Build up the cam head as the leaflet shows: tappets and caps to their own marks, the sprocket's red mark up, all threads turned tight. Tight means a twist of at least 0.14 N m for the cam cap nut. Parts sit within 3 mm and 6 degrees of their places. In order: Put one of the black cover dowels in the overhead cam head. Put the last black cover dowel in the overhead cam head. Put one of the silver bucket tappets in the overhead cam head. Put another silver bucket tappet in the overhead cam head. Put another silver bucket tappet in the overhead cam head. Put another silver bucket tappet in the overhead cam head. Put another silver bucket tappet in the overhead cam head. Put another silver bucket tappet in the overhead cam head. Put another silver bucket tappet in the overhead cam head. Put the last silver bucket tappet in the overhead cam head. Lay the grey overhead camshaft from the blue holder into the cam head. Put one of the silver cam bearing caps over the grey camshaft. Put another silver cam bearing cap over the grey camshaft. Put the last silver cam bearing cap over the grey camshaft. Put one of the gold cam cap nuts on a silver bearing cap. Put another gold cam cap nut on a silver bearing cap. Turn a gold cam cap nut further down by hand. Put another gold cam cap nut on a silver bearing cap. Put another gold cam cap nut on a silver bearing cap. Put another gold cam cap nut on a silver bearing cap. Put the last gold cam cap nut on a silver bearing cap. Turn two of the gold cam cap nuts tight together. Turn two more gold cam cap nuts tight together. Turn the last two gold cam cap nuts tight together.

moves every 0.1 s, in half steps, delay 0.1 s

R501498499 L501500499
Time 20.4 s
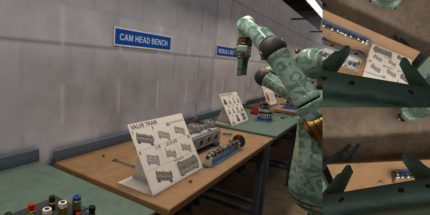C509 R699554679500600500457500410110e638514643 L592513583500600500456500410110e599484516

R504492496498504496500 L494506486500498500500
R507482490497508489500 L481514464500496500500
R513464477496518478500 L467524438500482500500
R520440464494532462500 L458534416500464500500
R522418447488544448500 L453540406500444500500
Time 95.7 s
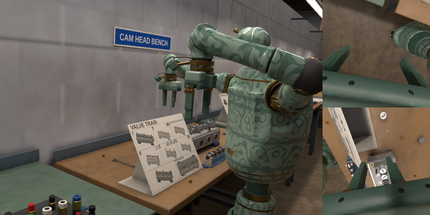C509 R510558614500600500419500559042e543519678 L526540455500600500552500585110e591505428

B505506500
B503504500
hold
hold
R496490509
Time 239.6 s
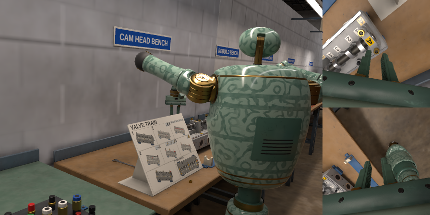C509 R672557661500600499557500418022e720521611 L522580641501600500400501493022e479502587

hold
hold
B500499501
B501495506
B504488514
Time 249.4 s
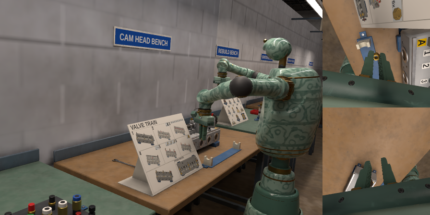C509 R609557771501600500600500509022e677521789 L560599619501600500449500586012e582522553

L536466611503470500500
L536468611503470500500
L534470612500468500500
L536474614500468500500e472490606
L536476614503468500500
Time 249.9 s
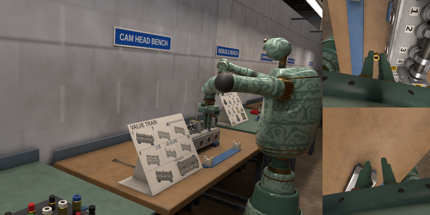C509 R609557771501600500600500509022e677521789 L569590650500600499426501567012e571521578

L533476613503470500500
L536480614500470500500
L536482613501470501500
L534484615503472500500
L534484615503476500500
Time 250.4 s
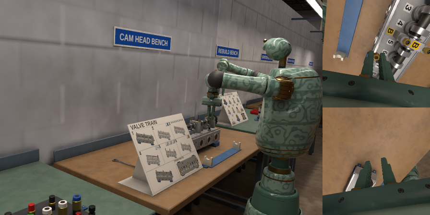C509 R609557771501600500600499509022e677521789 L580584681501600499409501542012e569520610

L534484612501482501500
L532486603501488501500
L527494589503494500500
L517508563
L507520537503500503500
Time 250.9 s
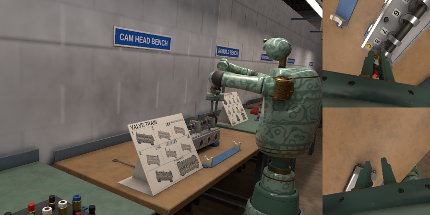C509 R609557771500600500600500509022e677521789 L590581710502600499404502528012e580520639

L501516516
hold
hold
hold
L501502499
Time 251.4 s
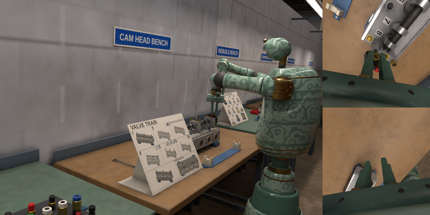C509 R609557771500600500600500509022e677521789 L591584715500600500404500527012e582522643

L503506497501500499500
L503506497
L501504499
L500508500
L500512500
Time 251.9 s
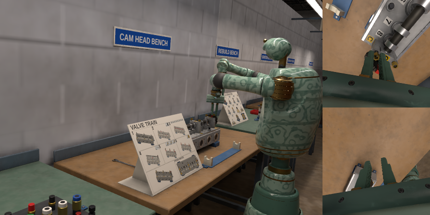C509 R609557771500600500600500509022e677521789 L591585715501600501404501527012e582523643

L500510500
L501508499
hold
L500504500
hold
hold
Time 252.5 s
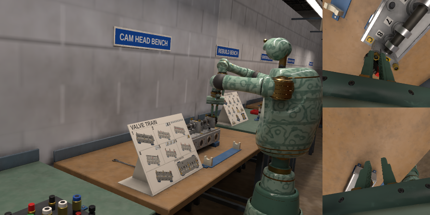C509 R609557771500600500600500509022e677521789 L591587715501600501404501527012e582524643

L500504500500548500500
L500504500499596501500
L500504500500612503500
L500504500501614501500
L500504500500614500500
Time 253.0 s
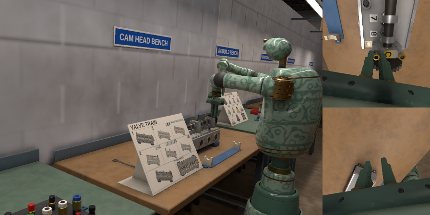C509 R609557771500600500600500509022e677521789 L591587715501600501443500582012e582522643

L500504500499616501500
L500502500499616501500
L500502500500614500500
L500502500501616501500
L500502500501616501500
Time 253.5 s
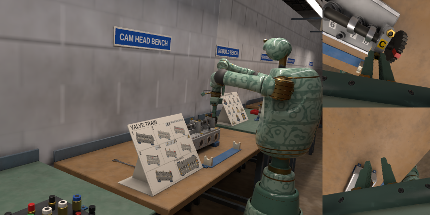C509 R609557771500600500600500509022e677521789 L591587715501600501546499589012e583518644

L500502500500614500500
L500502500500616500500
L500502500501616501500
L500502500501616501500
L500502500499614501500
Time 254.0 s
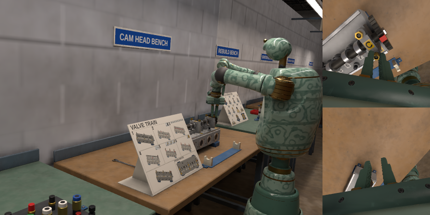C509 R609557771500600500600500509022e677521789 L591587715501600501600499500012e584515644

L500502500499614501500
L500502500501614501500
L500502500501616501500
L500502500500614500500
L500502500500614500500
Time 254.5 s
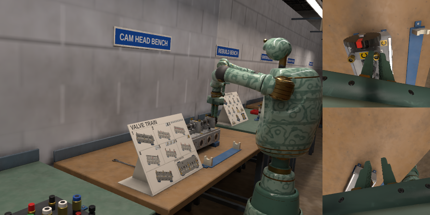C509 R609557771500600500600500509022e677521789 L591587715501600501546501411012e584513645

L500502500499614501500
L500502500499614501500
L500502500501614501500
L500502500501608501500
L500502500500566500500
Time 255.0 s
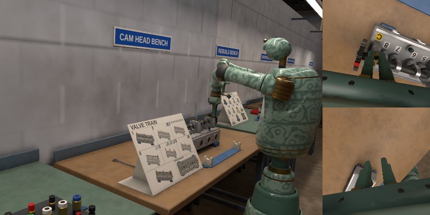C509 R609557771500600500600500509022e677521789 L591587715501600501444501417012e585512645

L500502500500524500500
hold
hold
L500500500
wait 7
L500500500500500500510
hold
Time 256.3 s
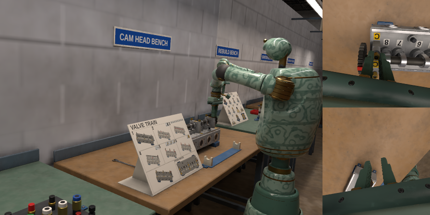C509 R609557771500600500600500509022e677521789 L591587715501600501429501430012e585512645

hold
L501498499
L501492499
L497472494
L489454485500494500500
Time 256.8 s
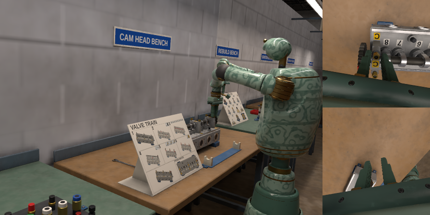C509 R609557771500600500600500509022e677521789 L591587715501600501429501430022e585511645

L471454459500474500500
L456466434500448500500
L452480430500422500500
R499496496 L458490436499402499500
R494484487500498500500 L464496446499396499500
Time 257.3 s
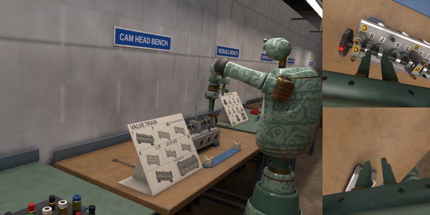C509 R609557771500600500600500509022e677521789 L582577703500600502459502409022e579504632

R483476472500492500500 L468500453499394499500
R463490444500472500500 L468500453500394500500
R447508421500446500500 L470500455500394500500
R446520417500420500500 L470500455501394499500
R451522423500400500500 L470502455501394499500
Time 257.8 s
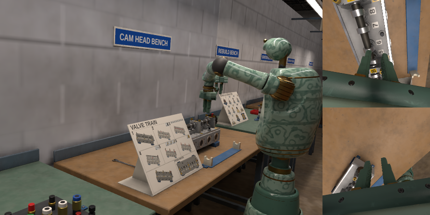C509 R602555760501600500595499531022e666519786 L573577690500600501556501417022e574503619

R458518430499394501500 L471500456499396499500
R459516434499394501500 L472500458499396499500
R459518437499392501500 L471500456500394500500
R459518437499392501500 L471500456500396500500
R460518436499392501500 L471500456499394499500
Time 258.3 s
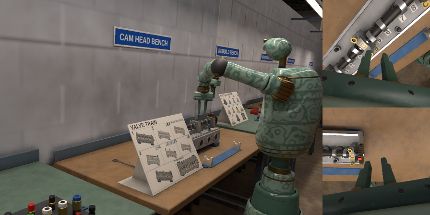C509 R589560741501600500526499597022e649517779 L564577678501600501600499505022e571504607

R460518436500394500500 L471500456499394499500
R459518437500394500500 L471500456500396500500
R459516437499392501500 L470500455499396501500
R459516437497394500500 L471500456499394499500
R460518439497394500500 L471500456500394500500
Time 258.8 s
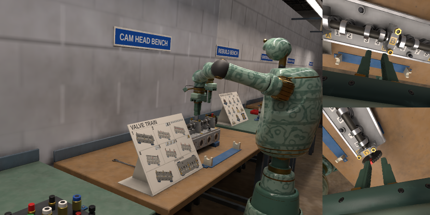C509 R577565723501600501430500571022e634514767 L555578666501600501549499587022e570507596

R459518437499394501500e457502447 L471500456500396500500
R459516437499392501500e460502444 L471500456499396499500
R460516436499394501500e462500440 L471500456499394499500
R460518436499394501500e463502436 L471500456500394500500
R456520431499394501500e462506426 L467502452499396501500
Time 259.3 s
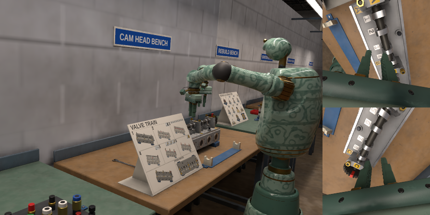C509 R566571706501600501403501477022e622513751 L547578654501600501451499587022e571509586

R451522426499398501500 L463502444499398499500
R448526423499418501500 L458504436499410499500
R452530427499442501500 L455510433500428500500
R468534448499468501500 L465520450500458500500
R482532471 L480524472500484500500
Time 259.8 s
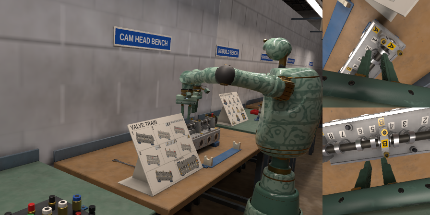C509 R552577686501600500452501412022e612517726 L535579638501600501401501517022e572513576

R492520491 L493514490
R500506500500500500500
hold
R501498499
hold
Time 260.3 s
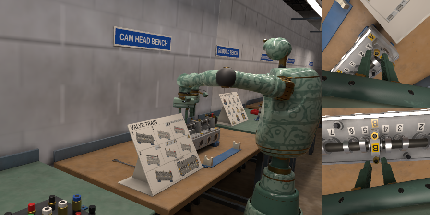C509 R550582682501600500456501410022e611520720 L533583634501600501400501510022e573515574

L501500501
hold
L501500501
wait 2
L501500501
R501506501500500503500 L501506501499500501500
R501514501 L500512500
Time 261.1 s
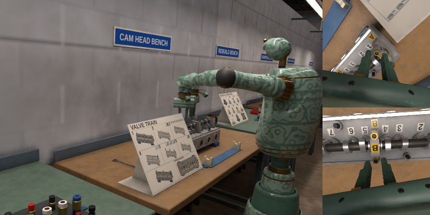C509 R550582682501600500456500410022e611520720 L533583635501600501401501510022e572515574

R501520501 L500520500
R500522500 L500524500e497506506
R500516500 L500516500
hold
hold
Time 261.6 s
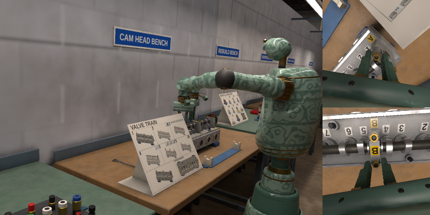C509 R550587682500600500456500410022e611523721 L532588635500600501401500510022e572517575

R503498500500500500478 L503500500500500500478
L501500499
hold
hold
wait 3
R500498500500548500500 L501500499500542500500
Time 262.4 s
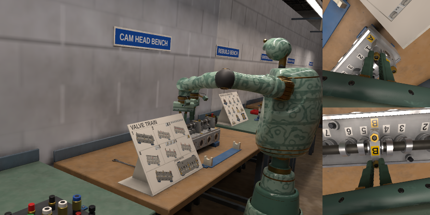C509 R550587682500600500456500410012e611523721 L532588635500600501401500510012e572517575

R500498500500596500500 L501500499500584500500
R500498500500610500500 L501500499499596501500
R500498500500610500500 L501500499499596501500
R500498500500610500500 L500498500500596500500
R500498500500612500500e500514503 L500498500500598500500
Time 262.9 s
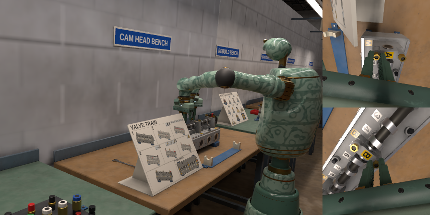C509 R550587682500600500403500478012e611524721 L533588635500600500436500577012e572516576

R500498500500612500500 L500498500501598501500
R500498500500612500500 L500498500501598501500
R500498500500610500500 L499498501500598503500
R501498501500612500500 L499498501500598503500
R501498501500612500500 L499498501500598500500
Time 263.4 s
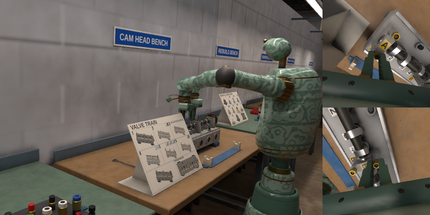C509 R550587682500600500434500575012e610527721 L533588634500600500525500597012e572514576

R501498499500612500500 L499498501500598500500e500490506
R501498499500612500500 L500498503501598501500
R501498499500612500500e500516497 L500498503501598501500
R501498499500612500500 L500498503501598501500
R501498499500610500500 L500498503501598501500
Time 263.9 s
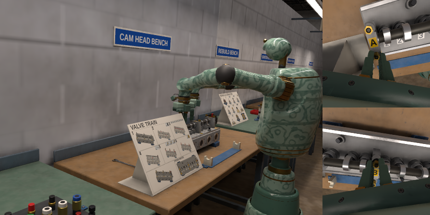C509 R550587682500600500535500594012e611530721 L532588634500600500593500537012e572512577

R501498499500610500500 L501498504501598501500
R501498499500612500500 L501498504500598500500
R501498499499612501500 L501498504500598500500
R501498499499612501500 L501498504501598499500
R501498499500610500500 L503498506501596499500
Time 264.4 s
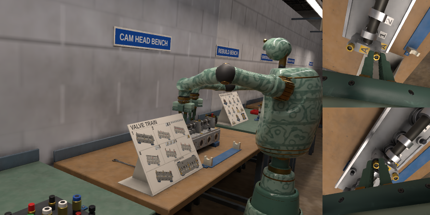C509 R550587682500600500599500514012e611533721 L532588634500600500585500447012e572511577

R501498499500612500500 L504498504501598501500
R500498500499612501500e500502500 L504498504501598501500
R500496500499610501500 L504498504500596500500
R500496500499610501500 L504498504499598499500
R500496500499602501500 L504498502499592499500
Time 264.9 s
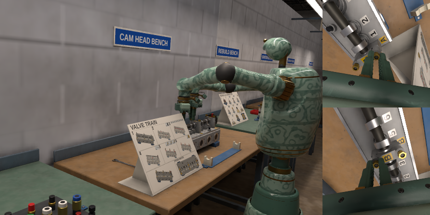C509 R550587682500600500560500420012e611535721 L532588634500600501507501400012e572510578

R500496500499564501500 L504498502501556499500
R500496500500522500510 L504498502501518499510
hold
hold
hold
